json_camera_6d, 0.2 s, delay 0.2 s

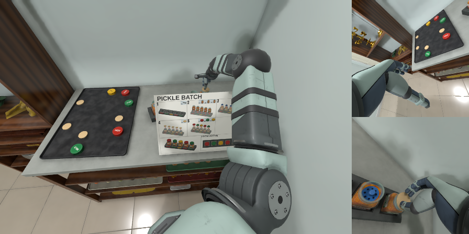R 179 -191 835, -1 66 75, 6 -75 66, 22, tips 13 22 104, 20 56 105, 5 56 105, -8 34 55. L -382 185 261, 0 66 75, 62 59 -51, 81, tips 13 10 103, 18 -89 104, 3 -89 105, -11 -90 102. Base. Head -39 49. Camera 639, 0 -66 -75
{"right": {"position": [0.179, -0.191, 0.835], "rotation": [-0.998, -0.047, 0.033, 0.057, -0.749, 0.660], "gripper": 0.022, "thumb": [0.013, 0.022, 0.104], "index": [0.020, 0.056, 0.105], "middle": [0.005, 0.056, 0.105], "ring": [-0.008, 0.034, 0.055]}, "left": {"position": [-0.382, 0.185, 0.261], "rotation": [0.781, -0.469, 0.412, 0.624, 0.588, -0.514], "gripper": 0.081, "thumb": [0.013, 0.010, 0.103], "index": [0.018, -0.089, 0.104], "middle": [0.003, -0.089, 0.105], "ring": [-0.011, -0.090, 0.102]}, "base": [0.000, 0.000, 0.000], "head": [-0.676, 0.849]}

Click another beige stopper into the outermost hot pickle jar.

{"right": {"position": [0.129, -0.193, 0.814], "rotation": [-0.996, -0.062, 0.060, 0.086, -0.747, 0.660], "gripper": 0.053, "thumb": [0.013, 0.005, 0.104], "index": [0.020, 0.073, 0.105], "middle": [0.005, 0.073, 0.105], "ring": [-0.008, 0.034, 0.055]}, "left": {"position": [-0.384, 0.185, 0.261], "rotation": [0.781, -0.470, 0.411, 0.624, 0.588, -0.515], "gripper": 0.081, "thumb": [0.013, 0.010, 0.103], "index": [0.018, -0.089, 0.104], "middle": [0.003, -0.089, 0.105], "ring": [-0.011, -0.090, 0.102]}, "base": [0.000, 0.000, 0.000], "head": [-0.674, 0.849]}
